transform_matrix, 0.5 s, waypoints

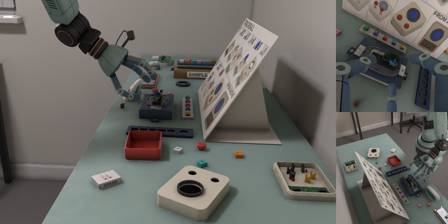R 452 247 92, 78 -17 -61, -27 -96 -7, 69, tips 0 -40 147, 38 22 146, -38 22 146. Base. Camera 271 -725 375, 24 91 -35, 97 -24 2
matrix: 0.569 -0.271 0.776 0.452 -0.221 -0.960 -0.173 0.247 0.792 -0.073 -0.606 0.092; gripper: 0.069; thumb: 0.000 -0.040 0.147; index: 0.038 0.022 0.146; middle: -0.038 0.022 0.146
base: 0.000 0.000 0.000

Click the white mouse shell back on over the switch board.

matrix: 0.010 -0.734 0.679 0.452 -0.832 -0.383 -0.401 0.271 0.555 -0.561 -0.615 0.109; gripper: 0.066; thumb: 0.000 -0.041 0.147; index: 0.036 0.021 0.146; middle: -0.036 0.021 0.146
